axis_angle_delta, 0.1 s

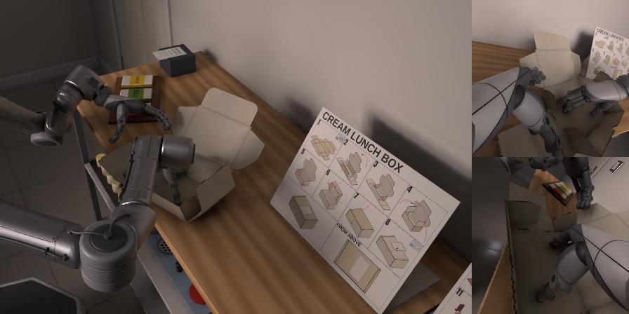R 601 -63 17, 1 2 -100, 13 99 2, 99, tips 9 -6 134, 25 109 136, 6 109 135, -11 110 131. L 552 81 109, 12 -76 -64, -98 -21 7, 104, tips 6 33 119, 25 -135 119, 7 -135 120, -11 -136 115. Base. Camera 418 -1110 920, 26 75 -60, 94 -33 0

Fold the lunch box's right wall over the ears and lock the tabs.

right position: -0.1 0.0 -0.3; rotation: -0.88 0.43 -0.21 1.4; gripper: 10.0; thumb: 0.0 0.2 0.0; index: 0.0 -0.2 0.0; middle: 0.0 0.2 0.0; ring: 0.0 -0.2 0.0
left position: 0.1 0.0 0.0; thumb: 0.0 0.0 0.0; index: 0.0 0.0 0.0; middle: 0.0 0.0 0.0
